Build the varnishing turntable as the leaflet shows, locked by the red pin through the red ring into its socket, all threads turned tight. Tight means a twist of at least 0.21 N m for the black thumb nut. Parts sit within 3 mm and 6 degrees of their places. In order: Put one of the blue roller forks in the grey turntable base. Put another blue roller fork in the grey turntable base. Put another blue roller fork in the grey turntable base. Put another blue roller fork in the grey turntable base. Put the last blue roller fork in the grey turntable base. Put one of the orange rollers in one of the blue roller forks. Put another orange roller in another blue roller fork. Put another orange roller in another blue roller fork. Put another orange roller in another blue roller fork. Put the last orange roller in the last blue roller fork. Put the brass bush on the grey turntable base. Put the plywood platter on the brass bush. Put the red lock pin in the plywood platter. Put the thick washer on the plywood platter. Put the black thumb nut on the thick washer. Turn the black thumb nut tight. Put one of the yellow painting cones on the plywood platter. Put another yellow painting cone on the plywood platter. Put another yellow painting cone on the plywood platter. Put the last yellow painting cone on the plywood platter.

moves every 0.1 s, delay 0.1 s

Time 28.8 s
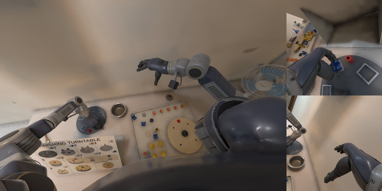C557 R507593339465591522424458549096t515488623i521606624m504606625r487607622l472604602e608594287 L409688303497600502426497567046t515485625i524424626m506423626r490458558l478459553e390596259 E483557

Ll501501503
Lr500500503l500500503
Lr500500502l500500502
Lr500500502
hold
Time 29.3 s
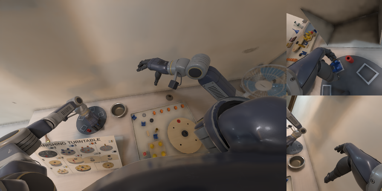C557 R507593339465591522424458549096t515488623i521606624m504606625r487607622l472604602e608594287 L409688303497600502426497567056t515489625i524418625m506418626r490460565l478461558e390596259 E483557

Lr500500501l501500501
L500498499r500500501
L500496499
L500489499
L503482499
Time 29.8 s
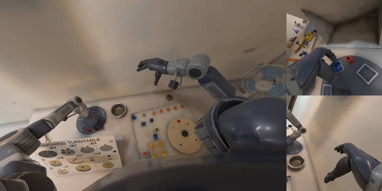C557 R507593339465591522424458549096t515488623i521606624m504606625r487607622l472604602e608594287 L409686303497600502426496567056t515489625i524418625m506418626r490460566l479461559e389595258 E483557

L518479500499496501500
L536481501498492501500e497496500
L552488502497488502500e503501504
L562494503496485502500e509508508
